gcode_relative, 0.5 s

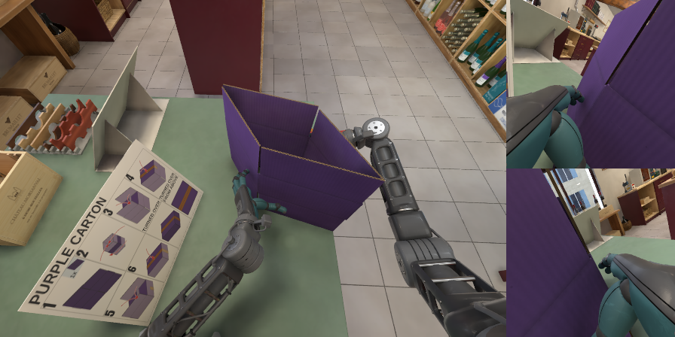R 519 -342 162, -24 83 -51, 96 29 2, 96, tips 15 -37 106, 22 130 107, 4 131 108, -12 131 104. L 481 -192 153, 26 -83 -50, -95 -30 1, 96, tips 15 37 106, 23 -125 110, 4 -130 109, -13 -131 104. Base. Head -25 58. Camera 222 -29 755, 48 -22 -85, -42 -91 0

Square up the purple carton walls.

T1 G91 G1 X3.3 Y-11.4 Z0.8
T2 G91 G1 X-4.5 Y10.5 Z0.1 A0.0 B0.0 C-0.3 S96.0
T2 M100 (index) -1.1 -5.0 -2.4
